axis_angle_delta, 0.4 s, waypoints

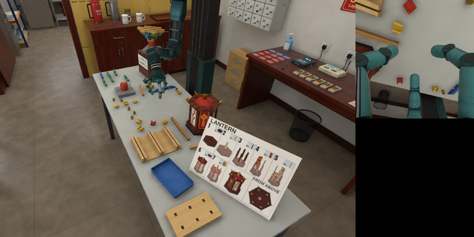R 342 243 196, -2 1 -100, -18 -98 -1, 60, tips 0 -38 153, 33 19 152, -33 19 152. Base. Camera 779 1276 896, -38 -68 -62, -88 47 2

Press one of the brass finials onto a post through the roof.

position: 9.3 -10.7 -7.1; rotation: -0.05 -0.03 -1.00 20.9; gripper: 5.9; thumb: 0.0 0.1 0.0; index: 0.1 0.0 0.0; middle: 0.0 0.0 0.0
